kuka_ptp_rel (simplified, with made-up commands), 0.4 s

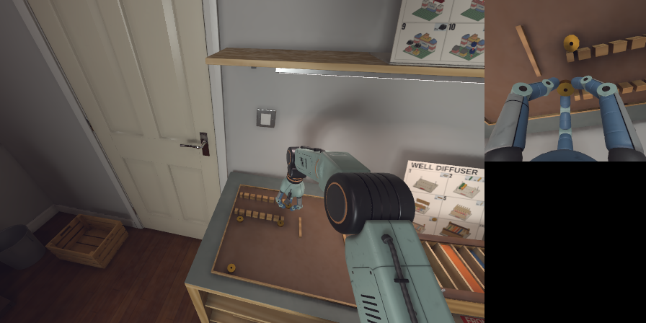R joints -14 53 61 -2 60 -34, 628 160 932, 1 0 -100, 66 75 1, 22, tips 0 -19 146, 17 9 146, -16 10 146. Torso joints 307. Base. Camera 55 230 1573, 78 18 -60, 22 -98 0

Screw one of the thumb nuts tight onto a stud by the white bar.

PTP_REL {A1 5.88, A2 -9.12, A3 11.38, A4 0.71, A5 -2.18, A6 -12.60}
GRIP(7.7)
